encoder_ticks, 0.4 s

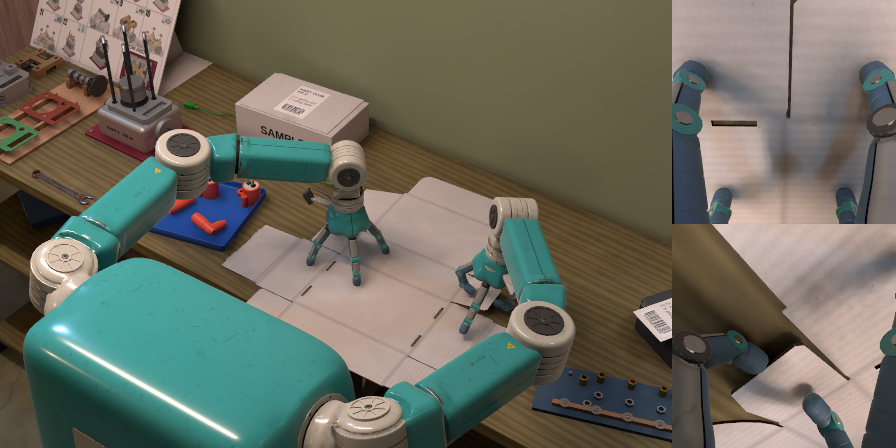R joints 82 38 -67 61 92 -84 -55, 599 -176 12, 0 16 -99, -6 98 16, 39, tips 0 -24 109, 95 0 110, 0 29 111, -95 0 110. L joints 93 30 -84 64 97 -81 -82, 566 98 12, 0 0 -100, 70 72 0, 126, tips 0 73 123, 73 0 123, 0 -73 123, -73 0 123. Torso joints 326. Base. Camera -624 -695 1296, 63 43 -64, 56 -83 -1
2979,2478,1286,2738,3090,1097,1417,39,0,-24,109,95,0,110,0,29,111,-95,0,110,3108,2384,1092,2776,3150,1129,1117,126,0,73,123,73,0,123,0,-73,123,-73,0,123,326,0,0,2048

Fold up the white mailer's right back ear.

2993,2449,1262,2714,3104,1113,1423,43,0,-28,111,97,0,108,0,29,111,-97,0,109,3093,2383,1089,2775,3147,1145,1112,117,0,64,126,58,0,128,0,-66,125,-70,0,125,325,0,0,2048
